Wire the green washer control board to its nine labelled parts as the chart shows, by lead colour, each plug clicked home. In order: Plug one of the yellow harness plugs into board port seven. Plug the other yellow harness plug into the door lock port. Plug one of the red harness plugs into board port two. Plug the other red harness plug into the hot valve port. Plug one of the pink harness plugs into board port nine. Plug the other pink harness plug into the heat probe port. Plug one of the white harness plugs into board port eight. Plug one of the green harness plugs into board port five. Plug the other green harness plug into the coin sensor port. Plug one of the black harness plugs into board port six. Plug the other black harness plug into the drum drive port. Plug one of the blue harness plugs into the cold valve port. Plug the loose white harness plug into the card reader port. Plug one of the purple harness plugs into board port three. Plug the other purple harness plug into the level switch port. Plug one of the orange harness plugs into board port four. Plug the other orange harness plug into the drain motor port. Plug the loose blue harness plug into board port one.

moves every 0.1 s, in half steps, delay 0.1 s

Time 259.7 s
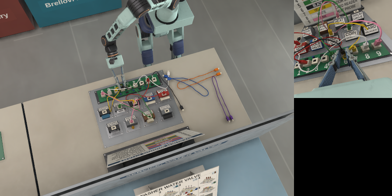C569 R472875414526562426405501469020e499755463

hold
hold
R500500500499500498480
hold
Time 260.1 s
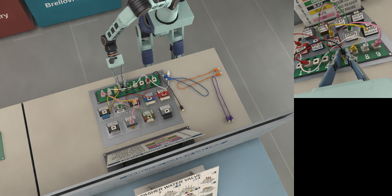C569 R472873414526562426405502469020e500754464

R500500500500500500500
R500500500
hold
hold
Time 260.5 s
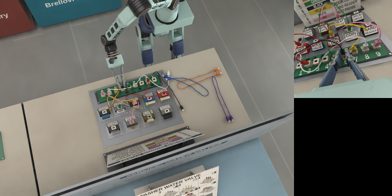C569 R472873414526562426405502469015e500754464

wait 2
R500502500
R500504500
R500506500
R500510500
R500512500
R500516500
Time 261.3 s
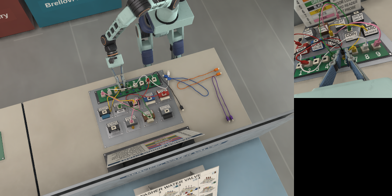C569 R472873414526561425405502468015e499755464

R502518499
R502520499
R502524499
R502526499
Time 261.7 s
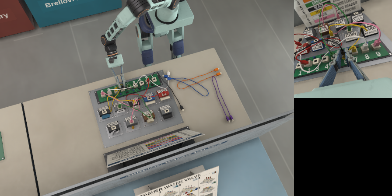C569 R472874414526560424405502468015e498756464

R502528499
R499502498504500500500
hold
hold
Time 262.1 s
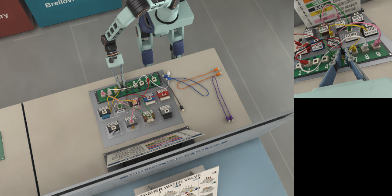C569 R472874414526560424405501468015e498756464

hold
hold
hold
R502504499502500499510
R502504499503500501509
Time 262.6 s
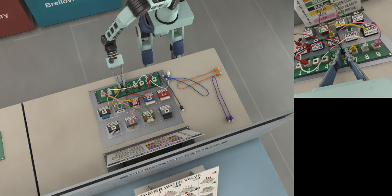C569 R472874414526561425405502468015e499755464

hold
hold
R497494508
R492482523
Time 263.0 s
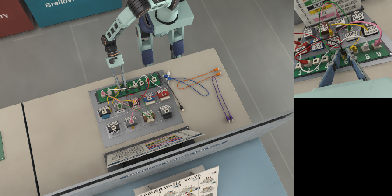C569 R473874414526562426405501468024e499755464

R486462540
R482442557
R492426550504490500500
R516412528512470502500
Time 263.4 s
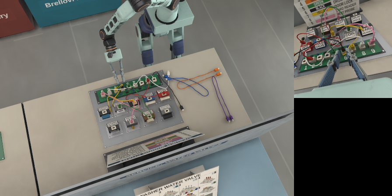C569 R470866422525562426405501469024e500749469

R540416497518448508500
R558438473523430515500e561478485
R569460457525420520500
R577472450525418525500
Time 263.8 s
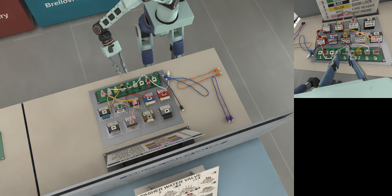C569 R476849423543572445421501439024e510740473

R581478450519418527500
R582484452514420529500
R587488453508420531500
R587492454504420531500
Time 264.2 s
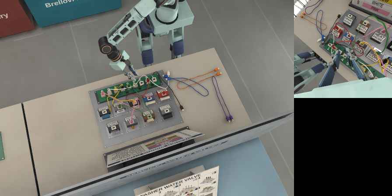C569 R493844413547587487470502405024e524740465

R588494456497420531500
R589500458493422531500
R588502461488422530500
R588506463483422528500
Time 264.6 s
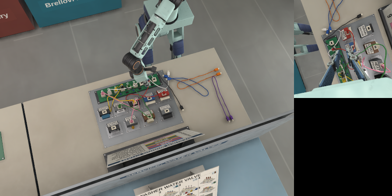C569 R512843403525596509529501404024e540739463

R587510465480422525500
R586516468477420522500
R583518469473422519500e546478535
R581524470469422514500
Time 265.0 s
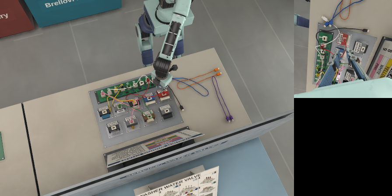C569 R532845395501600502578501438024e553735469

R579530471467422509500
R576536470465420505500
R571544472466424501500
R561552476470430495500
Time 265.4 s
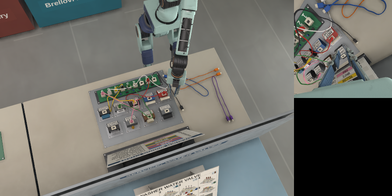C569 R549852389499597478600500494024e557731475

R549558478474440493500
R536560481480454493500
R527558487486468493500
R518556491493482494500
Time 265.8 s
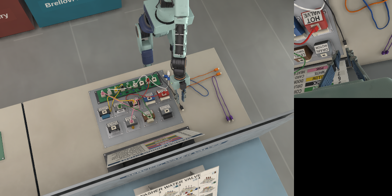C569 R561864384515592463592501539024e545734469

R510550494496494495500
R505538496499500496500
R500522500
R500510500
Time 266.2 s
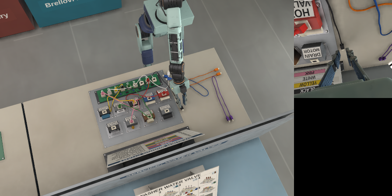C569 R564874383521590461589500546024e537741461

hold
hold
hold
R499502498
R501506497500504500500
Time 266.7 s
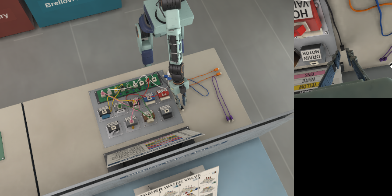C569 R564876383521590461589499546024e536742460

R502508495500508500500
R502510495500510500500
R500510496498508501500
R501510497
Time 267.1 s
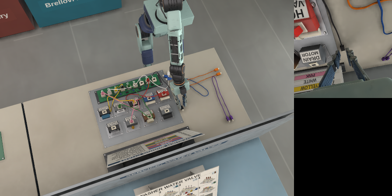C569 R564877382519590460591499542024e538743459

R502510499500502500500
R500512500
R500512500
R500510500
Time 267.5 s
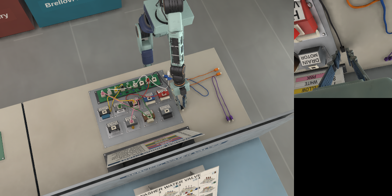C569 R565880381518589459592499540024e538744458

R500508500
R500508500
R500508500
R500500500
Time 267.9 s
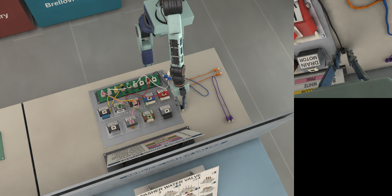C569 R565881381518589459592499540024e538745457

hold
hold
hold
hold
hold
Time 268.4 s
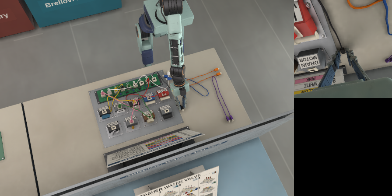C569 R565881381518589459592499540024e538745457

R496500506
R494500511
hold
R501500504500500500476
R503500501
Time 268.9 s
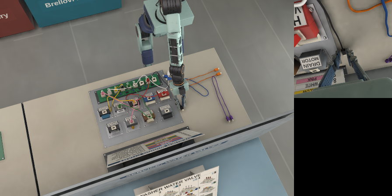C569 R564881383518589459592500539024e537745457

hold
hold
hold
hold
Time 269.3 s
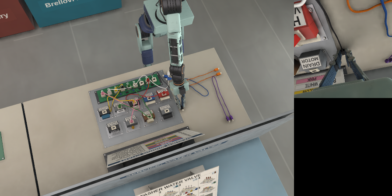C569 R564881383518589459592500539015e537745457

R500496500
R498478501
R496456500
R493438499503506501500
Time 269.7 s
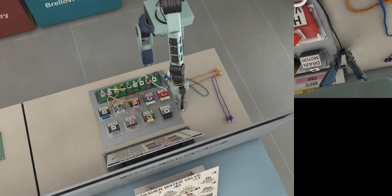C569 R564879383518589459592499540015e537744459

R490428496507512501500
R488424492512522504500
R483424490517534504500
R477422485521546504500
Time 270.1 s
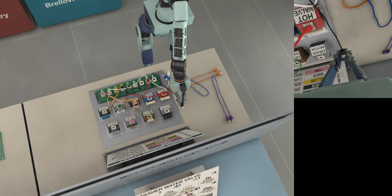C569 R562865382514591462595499531015e548735468

R469424482527556504500
R461426477533566502500
R451432474538574498500
R444440473538578492500
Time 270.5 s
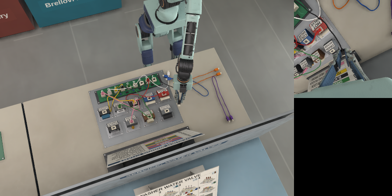C569 R555848379500597478600498491015e562736470

R439446471537580485500
R438456473532578479500
R436464474528576474500
R430470476525576471500
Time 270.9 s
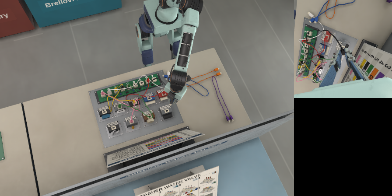C569 R543835373505600504578499437015e558749455

R428474477522578468500
R427478479516578464500
R425482480510578461500
R424486483503578460500
